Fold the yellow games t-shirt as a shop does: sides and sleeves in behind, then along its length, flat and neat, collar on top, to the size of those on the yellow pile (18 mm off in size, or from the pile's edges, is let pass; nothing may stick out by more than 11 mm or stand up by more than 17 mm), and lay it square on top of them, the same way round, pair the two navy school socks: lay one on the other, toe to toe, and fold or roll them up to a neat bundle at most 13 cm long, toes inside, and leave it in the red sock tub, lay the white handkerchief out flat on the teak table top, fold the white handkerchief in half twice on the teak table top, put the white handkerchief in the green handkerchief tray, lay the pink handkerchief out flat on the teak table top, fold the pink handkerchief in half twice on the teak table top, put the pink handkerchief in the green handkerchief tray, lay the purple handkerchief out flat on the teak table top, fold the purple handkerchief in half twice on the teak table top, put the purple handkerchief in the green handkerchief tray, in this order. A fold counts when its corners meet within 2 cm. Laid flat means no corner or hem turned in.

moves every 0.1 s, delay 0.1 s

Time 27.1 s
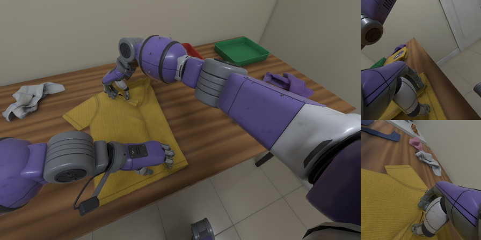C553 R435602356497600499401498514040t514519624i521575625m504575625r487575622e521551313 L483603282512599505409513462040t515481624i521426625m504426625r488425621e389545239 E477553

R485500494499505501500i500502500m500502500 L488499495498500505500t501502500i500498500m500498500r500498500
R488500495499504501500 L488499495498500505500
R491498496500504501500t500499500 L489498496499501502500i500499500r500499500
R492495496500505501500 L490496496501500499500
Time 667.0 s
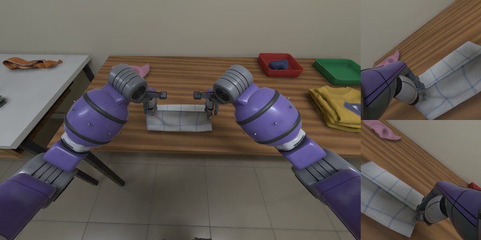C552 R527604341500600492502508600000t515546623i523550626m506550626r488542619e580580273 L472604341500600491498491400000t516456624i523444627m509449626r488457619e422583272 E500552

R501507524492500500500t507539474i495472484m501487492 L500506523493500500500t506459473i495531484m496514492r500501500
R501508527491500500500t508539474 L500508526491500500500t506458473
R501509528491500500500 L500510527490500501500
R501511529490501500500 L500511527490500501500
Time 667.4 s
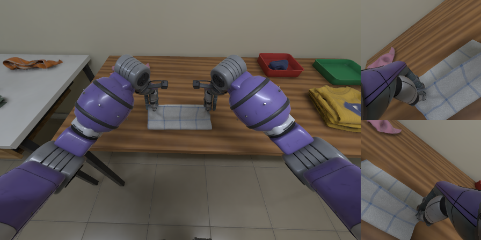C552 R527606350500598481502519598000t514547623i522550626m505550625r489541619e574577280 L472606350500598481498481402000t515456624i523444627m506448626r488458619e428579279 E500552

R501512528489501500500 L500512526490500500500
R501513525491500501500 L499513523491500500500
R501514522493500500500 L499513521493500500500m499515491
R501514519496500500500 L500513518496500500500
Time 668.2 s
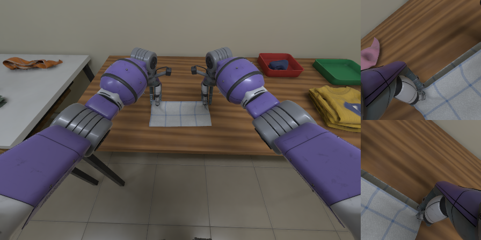C552 R527617368498592460502540591000t514548623i522550626m505551626r489541619e554563295 L472617366499591459498459409000t514454623i523444627m503449626r488459619e446564294 E500552

R501511508498500499500 L498511507498500501500
R501508505501500499500t507534478i495475486m500487492r499502500 L498507505501500501500t507464478i496529486m502512493r500498500
R502504503505500499500t504516491i497488494m500496496r498509502 L498504503505500500500t504482490i497516492m502504496r499491502
R502502502508500499500t501494500i498503499m499506499r499513502 L499501502508500500500t502504499i498499498m501494499r499487502
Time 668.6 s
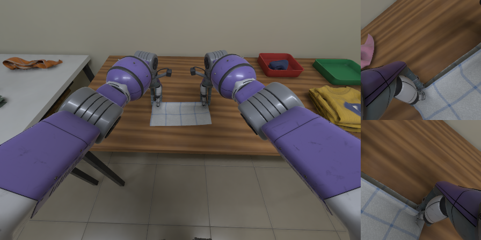C552 R527621371499590457502543590000t514548623i523550626m505552626r489541619e545555298 L472622369499590457498457410000t514454623i523444627m502449626r488458619e453558297 E500552

R502501501509500500500t500485502i500510500m499509500r499516502 L499501501509500500500t501513501i499493499m501491500r499484502
R502500501509500500500t502487503i499504499m499503500r500508501 L498500501509500500500t501508502i500501499m501498500r500492501
R500500501509500500500t502482503i499508499m499507500r500508501 L499500501509500500500t500512502i500497500m501495501r500492501
R499500501509500500500t501492501i499504500 L500500501509500500500t500506500i500497499m501496500r500494500
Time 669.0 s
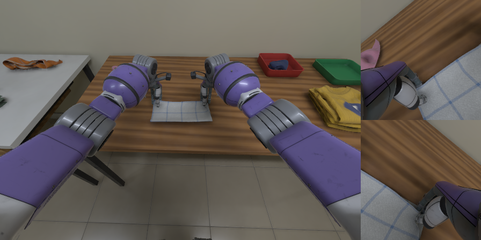C552 R528622372499595468503532595005t515538624i522558625m504559625r487557621e553564294 L472622371499595468498468405007t515463624i521440626m504441625r487442621e446566293 E500552

R500500501508500500500t500494500i500506500m500506500r500507500 L501499502508500500500t500506500i500494500m500494500r500494500
R501499502508500500500e513508493 L500499502508500500500t500502500i500497500m500497500r500497500
R500499501508500500500t500497500i500504501m501504501r500505500 L500499501509500500500t500504500i500496500m500495500r500496500
R500499502507500500500t500496500i500505501m500504501r500504500 L500500501507500499500t500504500i500496500m500495500r500495500
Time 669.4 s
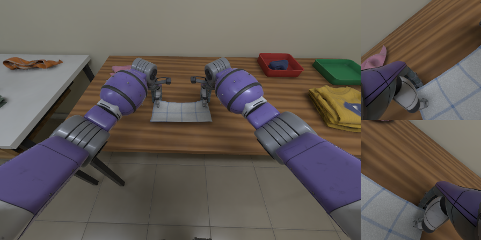C552 R528622373500598480503520598020t515529625i521564625m504564625r488564622e559569290 L472622372499598480498480402018t515470624i521437625m504437625r487436622e442572289 E500552

R499501502t500496500i500505500m500505500r500504500 L501500502t500505500i500495500m500495500r500495500
R500498503t500496500r500504500 L500498504
R500494504t500496500i500503500m500504500r500504500 L500494505t500504500i500496500m500497500r500496500
R500488504t500496500i500503500m500503500r500503500 L500488503t500504500i500496500m500496500r500496500
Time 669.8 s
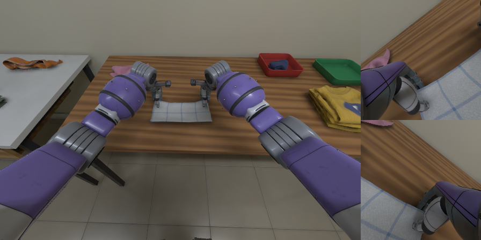C552 R527621374500599486503514599029t515525624i521569625m504569625r488569622e561571289 L472621373500599486498486401028t515475624i521432625m504431625r487431622e440573287 E500552

R500482502t500495500i500505500m500504500r500504500 L500482501t500505500i500495500m500495500r500495500
R500478500m500504500r500504500 L500477501t500504500e495491505
R500475500t500495500i500505500m500505500r500505500 L500475500t500505500i500495500m500496500r500496500
R500477500 L500478500t500504500m500497500r500497500
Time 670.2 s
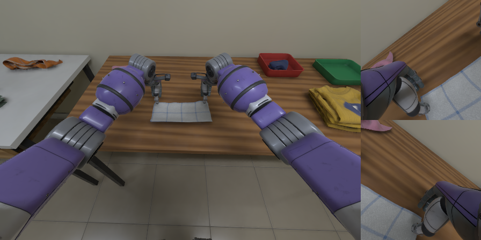C552 R528614375500599486503514599039t515520624i521574625m504574625r488574622e561568290 L472614374500599486498486401038t515480624i521426625m504426625r487426622e439571289 E500552

R500484499t500495500i500504500m500504500r500504500 L500484500t500505500i500495500m500495500r500495500
R500490500t500497500i500503500r500503500 L500490500i500497500r500497500
L500496500m500498500
hold
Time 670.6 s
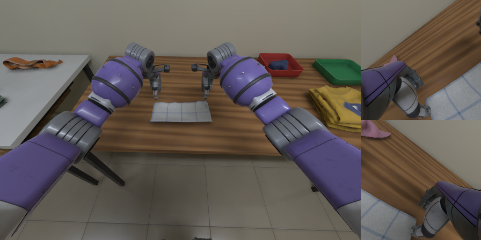C552 R528607375500599486503514599048t515515624i521578625m504578625r487579622e562566291 L472607374500599486498486401049t515485624i521421625m504421626r487421622e438568290 E500552

R500500500
hold
R500500498500497500500 L499499499
R502500495500492500500 L496498497
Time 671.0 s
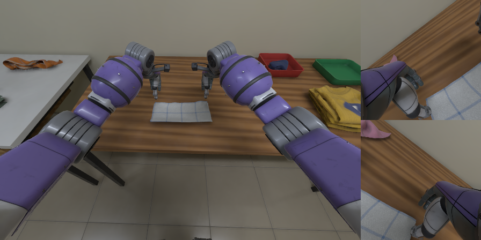C552 R527607375500599486502514599049t515515624i521579625m504579625r487580622e562566292 L472607374500599486498486401050t515485624i521421625m504421626r487421622e438568290 E500552

R503501493501488500500 L493497495501501500500
R504501492501486501500 L491496494
R503502492500486501500 L490496493501501500500
R504502492500485501500 L489496492501502500500
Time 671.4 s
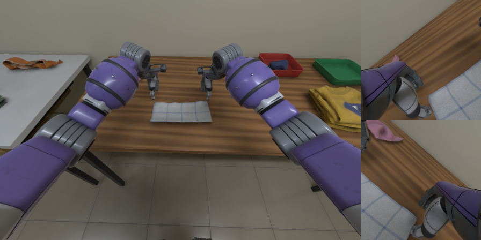C552 R529607372502599487485513598049t515515624i521579625m504579625r487580622e566568290 L469605372500599487497487401050t515485624i521421625m504421626r487421622e435570289 E500552

R503502492501484501500 L488496492
R503503492501484500500 L488495491500502500500
R503503492500483500500 L487493491501502500500
R503503492500483501500 L485493490501502500500
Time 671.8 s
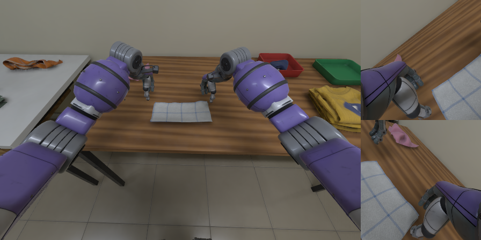C552 R530608369504599489462512592049t515515624i521579625m504579625r487580622e571569287 L464603368499599489494489401050t515485624i521421625m504421626r487421622e429571286 E500552

R503504492500483501500 L484494489501503500500
R503504493501482501500 L484493488501503500500
R503504493501482501500 L483493488501502499500
R503505493500482501500 L483492488501502499500
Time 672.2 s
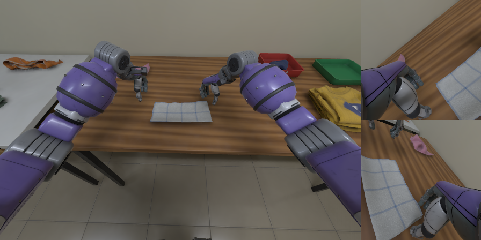C552 R531609366505599492439510579049t515515624i521579625m504579625r487580622e574569286 L457600363499600491490491401050t515485624i521421625m504421626r487421622e422573282 E500552

R503505494500481501500 L482493488501503500500
R502505495501481500500 L482492488501503500500
R502505495501481500500 L482492487501503500500
R502505495500481501500 L481492487501503500500
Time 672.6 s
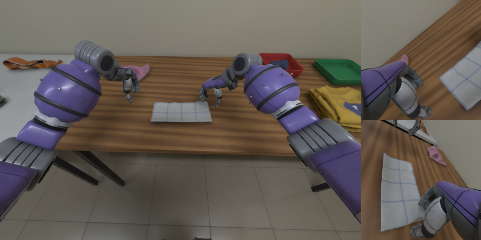C552 R532612363507600494420509559049t515515624i521579625m504579625r487580622e575569285 L450597358499600493486493401050t515485624i521421625m504421626r487421622e414573277 E500552

R501505496500481501500 L482493488501502500500
R501505497501482501500 L483493488501502499500
R501505497501482500500 L483492488501503500500e481495487
R501506498501482500500 L482492488501503500500
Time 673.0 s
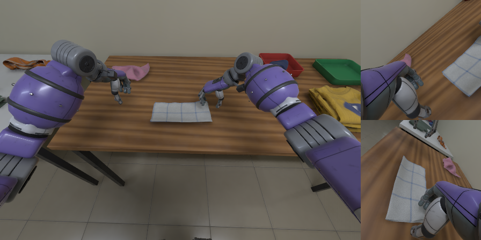C552 R533614362507600497407507535049t515515624i521579625m504579625r487580622e574567287 L442594353499600495483495402050t515485624i521421625m504421626r487421622e407573271 E500552

R500506499500484500500 L483493489501502500500
R500506500500489500500 L485494489501502499500
R500506500500493500500 L485493490501502499500
R500506500500495500500 L485493490501502500500
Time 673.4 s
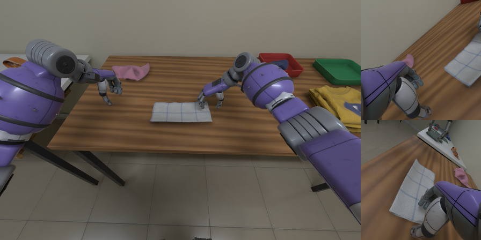C552 R533616361507600499401507515049t515515624i521579625m504579625r487580622e569565290 L435590348500600497479497402050t515485624i521421625m504421626r487421622e400571265 E500552

R500507500500495500500 L486494491501502500500
R500507500500495500500 L488496491501502500500
R500507500500496500500 L489495492501502500500
R500506500500496500500 L491496493
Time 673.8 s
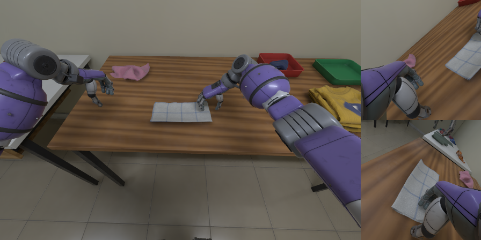C552 R533619361507600499401507507049t515515624i521579625m504579625r487580622e567563292 L429588344500600499476499403050t515485624i521421625m504421626r487421622e395569260 E500552

R500507500500496500500 L492496494500501500500
R500507500500496500500 L492497495500501500500
R500505500 L494498497
R500502500
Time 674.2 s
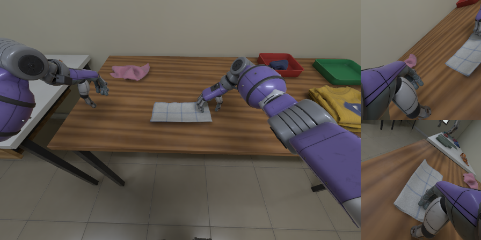C552 R533622361506600500400506502049t515515624i521579625m504579625r487580622e564562293 L426586342499600500475500403050t515485624i521421625m504421626r487421622e392568257 E500552

hold
L500500500
hold
R500501496500502499500
R500502490500507499500
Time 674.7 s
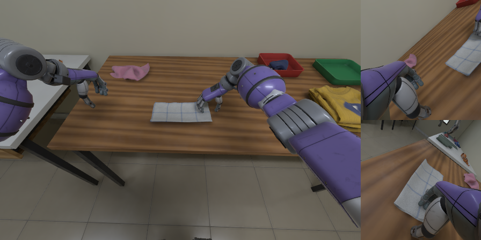C552 R533622361507600500400507502049t515515624i521579625m504579625r487580622e563562293 L426586342500600500475499403050t515485624i521421625m504421626r487421622e391568257 E500552

R499503484500511500500
R499503481500513500500
R497503480500514500500
R495503479500514500500m501501500
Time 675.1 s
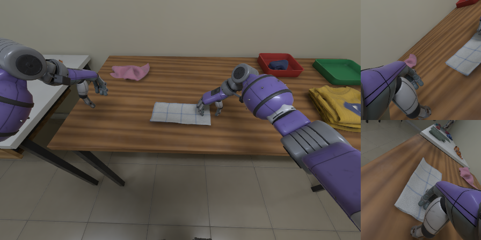C552 R533623355507600499402507518049t515515624i521579625m504579625r487580622e573571285 L426586342500600500475500403050t515485624i521421625m504421626r487421622e391568257 E500552

R494503478499514500500 L500500500
R493503477499515500500
R492503478499516500500
R491503478499516500500i500501500
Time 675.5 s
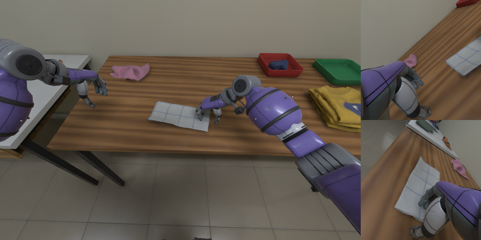C552 R530623346507600498408507539049t515514624i521579625m504579625r487580622e581578275 L426586342500600500475499403050t515485624i521421625m504421626r487421622e391568257 E500552

R489503478499516500500
R487503478499516500500
R486503478499517500500m500501501
R486503479499517499500i501502501
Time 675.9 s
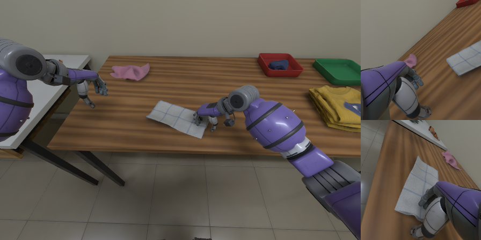C552 R525623337505600497420506560050t515514624i520579625m504579625r487580622e584583267 L426586342500600500475499403050t515485624i521421625m504421626r487421622e391568257 E500552

R485503480499517499500m499501501
R484503481499517500500
R483503482499518500500
R483503483499517499500i501500500
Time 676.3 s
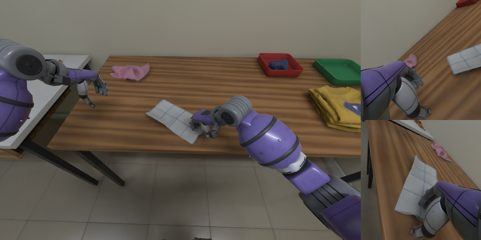C552 R518623329504600496438506579051t515514624i521580626m503580626r487580622e583588261 L426586342499600500475499403050t515485624i521421625m504421626r487421622e391568257 E500552

R484503485499517499500m501499500
R484503486499516500500i501500499
R484503487499516500500
R484503489499516499500
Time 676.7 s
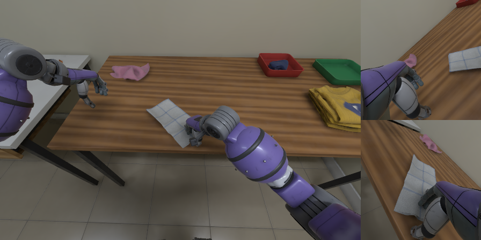C552 R511623323502600495459506591050t515514624i522579625m504580625r487580622e576594257 L426586342499600500475499403050t515485624i521421625m504421626r487421622e391568257 E500552

R485502490499516499500i499500500
R486502491499515500500
R487503493499514500500
R488503494499514499500
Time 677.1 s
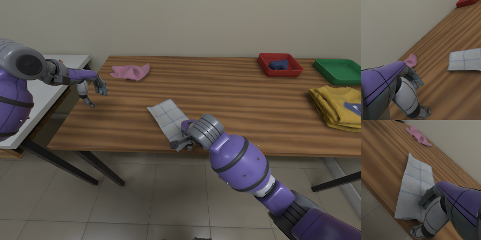C552 R505623319501600494481506598050t515514624i521580625m504579625r487580622e567598254 L426586342499600500475499403050t515485624i521421625m504421626r487421622e391568257 E500552

R489503495499513499500
R490503496499512500500
R492504495502510500500
R496505491508505499500
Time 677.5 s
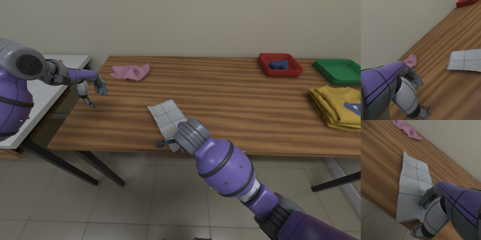C552 R501623317500600494500506600050t515514624i521579625m504579625r487580622e559600253 L426586342499600500475499403050t515485624i521421625m504421626r487421622e391568257 E500552

R499506488513501499500
R500506487514500500500
R500507487515500500500
R500508488517500499500
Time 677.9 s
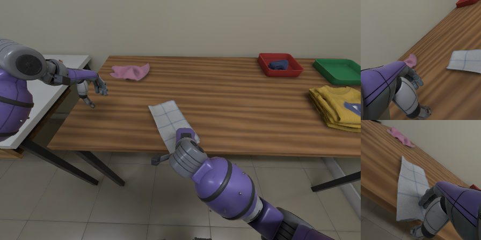C552 R500624313500599513502487599050t515514624i521579625m504580626r487580622e561603246 L426586342500600500475499403050t515485624i521421625m504421626r487421622e391568257 E500552

R500508489517500499500
R500508490518500499500m500498500
R500508491518500500500m500497500
R500509492518499500500
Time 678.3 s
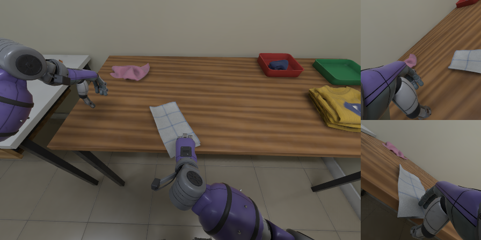C552 R500626310501592538502462592051t515514624i521579625m504581626r487580622e566604235 L426586342500600500475499403050t515485624i521421625m504421626r487421622e391568257 E500552

R500509493518499499500
R500508494517500499500m499497499
R500508495517500499500
R500508497517500500500
